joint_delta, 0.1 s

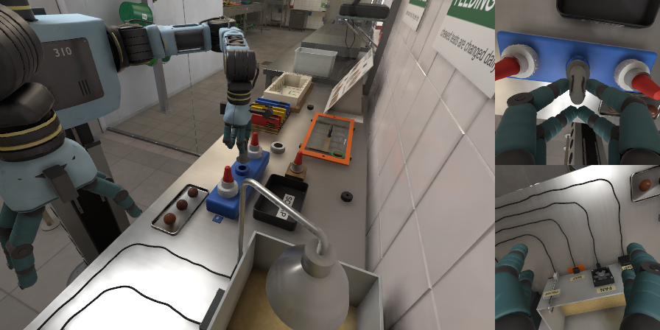R joints 104 34 -90 87 -79 98 144, 507 -140 244, 0 0 -100, 0 100 0, 112, tips 19 -66 131, 19 66 131, -19 66 131, -19 -66 131. L joints 102 70 -103 116 93 -87 158, 426 287 142, 0 0 -100, 38 -93 0, 15, tips 19 16 130, 19 -16 131, -19 -7 127, -19 7 128. Torso joints 731. Camera 797 -175 515, -47 65 -60, 79 61 5

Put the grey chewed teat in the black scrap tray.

R500499500498500500499500 L511456520431525473474485t500492497i500512496m500501498r500499498
